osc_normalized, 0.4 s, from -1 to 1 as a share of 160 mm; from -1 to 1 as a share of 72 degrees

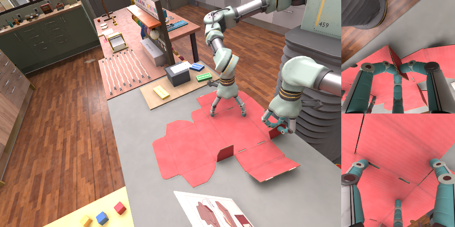R 488 -111 15, 1 1 -100, -99 11 -1, 142, tips 0 -78 147, 70 40 146, -69 39 146. L 441 120 60, 11 -1 -99, 11 99 0, 1, tips 0 11 131, 6 -4 130, -6 -4 129. Base. Camera 864 428 650, -14 -72 -68, -89 39 -23

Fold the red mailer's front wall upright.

[0.000, -0.002, 0.000, 0.000, 0.000, 0.000, -0.81, 0.000, 0.000, 0.000, -0.014, -0.008, -0.001, 0.007, -0.003, 0.003, 0.095, -0.011, 0.007, 0.024, 0.209, 0.001, 0.83, 0.000, 0.000, 0.000, 0.000, 0.000, 0.000, 0.006, 0.002, -0.005, 0.000, 0.000, 0.000]
